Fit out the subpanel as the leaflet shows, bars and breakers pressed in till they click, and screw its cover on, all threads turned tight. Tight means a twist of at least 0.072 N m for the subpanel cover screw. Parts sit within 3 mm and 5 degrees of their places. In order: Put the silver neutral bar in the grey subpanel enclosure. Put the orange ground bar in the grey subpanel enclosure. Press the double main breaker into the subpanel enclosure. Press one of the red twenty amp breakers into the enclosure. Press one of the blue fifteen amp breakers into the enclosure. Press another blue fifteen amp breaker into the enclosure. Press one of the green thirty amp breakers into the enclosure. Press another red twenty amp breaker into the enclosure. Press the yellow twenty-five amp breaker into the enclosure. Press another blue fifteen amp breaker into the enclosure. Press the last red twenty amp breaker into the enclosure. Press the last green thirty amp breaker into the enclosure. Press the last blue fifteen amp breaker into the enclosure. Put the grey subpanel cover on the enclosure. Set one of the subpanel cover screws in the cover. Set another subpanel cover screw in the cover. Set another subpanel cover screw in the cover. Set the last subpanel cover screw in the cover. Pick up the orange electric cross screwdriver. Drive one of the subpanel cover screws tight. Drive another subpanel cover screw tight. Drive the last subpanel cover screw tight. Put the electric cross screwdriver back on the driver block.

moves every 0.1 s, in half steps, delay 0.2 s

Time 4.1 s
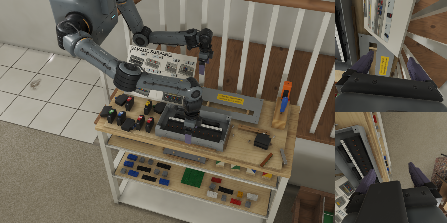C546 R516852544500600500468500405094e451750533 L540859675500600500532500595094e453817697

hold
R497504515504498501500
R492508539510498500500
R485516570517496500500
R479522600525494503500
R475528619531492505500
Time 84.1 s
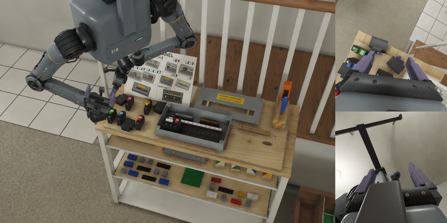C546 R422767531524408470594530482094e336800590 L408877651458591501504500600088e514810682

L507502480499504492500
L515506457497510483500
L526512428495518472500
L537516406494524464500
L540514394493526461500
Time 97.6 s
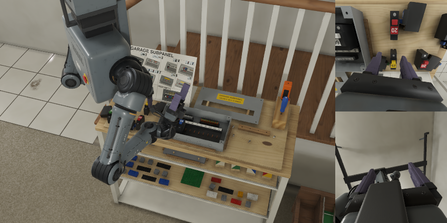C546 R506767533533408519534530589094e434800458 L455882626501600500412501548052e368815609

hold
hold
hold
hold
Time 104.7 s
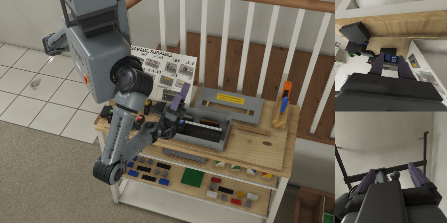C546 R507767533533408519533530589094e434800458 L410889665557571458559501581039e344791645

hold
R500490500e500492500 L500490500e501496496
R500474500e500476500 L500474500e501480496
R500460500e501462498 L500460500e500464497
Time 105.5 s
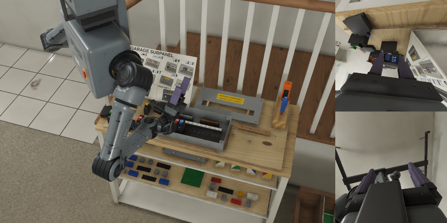C546 R507757533533408519533531589094e435792457 L410879665557571458559500581039e343784644

R500468500e498462503 L500466500e503464502
R500480500e495468507 L500478500e508470503
hold
hold
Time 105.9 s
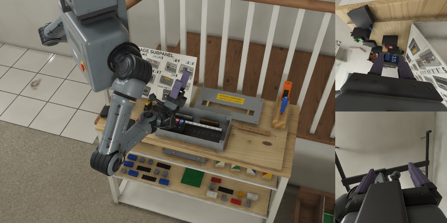C546 R507749533533408519533530589094e434782458 L410871665557571458559501581039e344774645

hold
hold
hold
B501499499
B503495495
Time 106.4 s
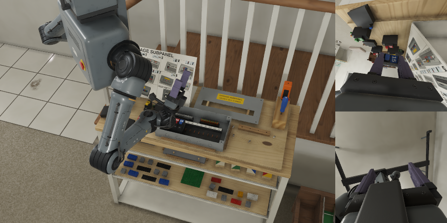C546 R507749533533408519533530589094e434782458 L410871665557571458559500581039e344774645

B506488489
B509481483
B512474477
B515468471
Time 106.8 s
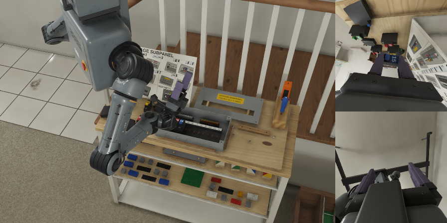C546 R510749527534408518536530588094e435782454 L418871662555571456561500579039e351774644

B518463466
B520458462
B522453458
B524448454
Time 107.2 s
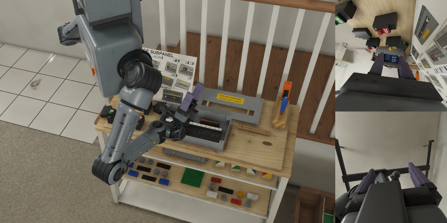C546 R519749511535408515544531585094e438782447 L439871653551571452568500573039e368774642

B526444450
B527441447
B527439445
B528438444
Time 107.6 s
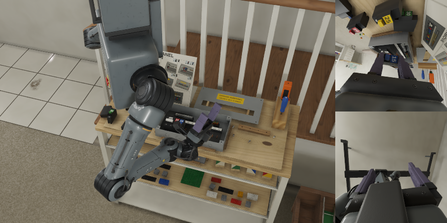C546 R534749477537408509557531576094e443782425 L479871631543571444579500561039e409774630

B529437443
B529436443
B528436443
B528437444
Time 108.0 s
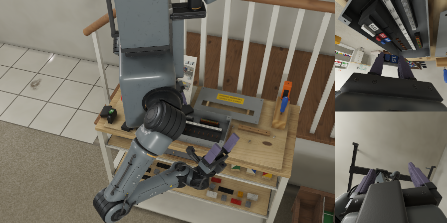C546 R542749445538408503568531567094e444782410 L511871605533571438588500548039e438774618

B527439445
B526442448
B525446451
B524450455
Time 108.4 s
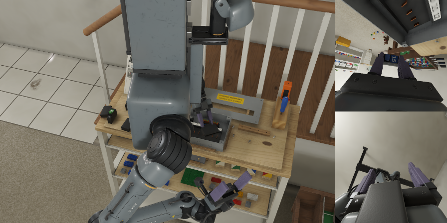C546 R544749403538408496580531552094e441782385 L545871566521571433595500530039e479774589

B522454458
L499500502498500499500 B519459463
B516464468
R499500502 L499498502 B514470473
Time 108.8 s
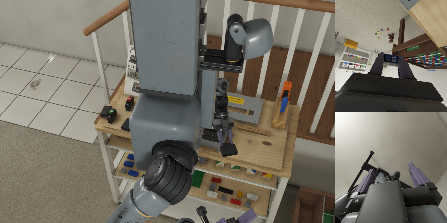C546 R542749377537408491585531542094e438782373 L562871539513571431598500519039e497774572

B512477478
B509483484
B505490491
B502496496
